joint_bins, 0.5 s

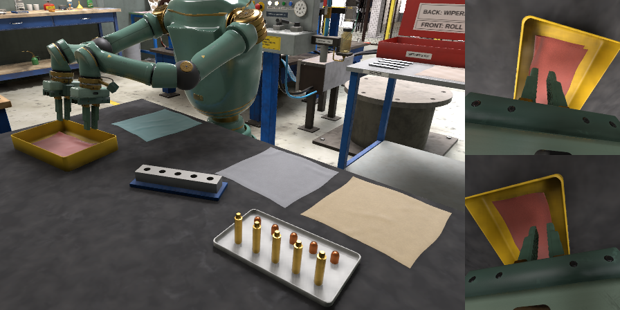R joints 84 16 -63 66 92 -109 -22, 673 -113 81, 20 4 -98, -97 -17 -20, 16. L joints 80 1 -55 63 83 -122 8, 650 36 81, 20 4 -98, 97 17 20, 16. Torso joints 194. Base. Camera 1106 1087 486, -65 -62 -44, -68 73 0

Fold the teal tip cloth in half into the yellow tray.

136 146 117 167 164 102 167 56 128 137 126 165 174 83 177 56 128 128 128 128
